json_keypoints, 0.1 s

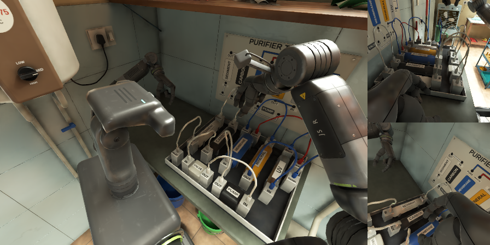R 400 -12 1279, -12 18 -98, 67 74 5, 30, tips 15 24 124, 24 69 125, 7 70 125, -10 40 66, -21 39 59. L 341 371 1122, -48 -41 -78, -64 77 0, 28, tips 15 -17 125, 15 -76 126, 6 -44 74, -10 -40 66, -21 -39 59. Base. Camera 28 -249 1569, 43 63 -65, 82 -57 0
{"right": {"points": [415.4, -33.8, 1395.6, 383.6, -30.7, 1277.2, 417.2, 6.7, 1279.9], "thumb": [15.3, 24.1, 124.0], "index": [24.0, 69.2, 125.3], "middle": [6.9, 69.6, 125.4], "ring": [-9.7, 40.4, 66.0], "little": [-21.0, 38.6, 59.2]}, "left": {"points": [398.4, 419.5, 1215.2, 325.4, 389.1, 1121.9, 356.0, 352.6, 1121.9], "thumb": [14.9, -17.5, 124.9], "index": [15.4, -76.2, 125.6], "middle": [6.2, -43.8, 74.2], "ring": [-9.9, -40.3, 66.1], "little": [-21.1, -38.9, 59.4]}, "base": [0.0, 0.0, 0.000]}

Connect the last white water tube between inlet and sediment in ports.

{"done": true}
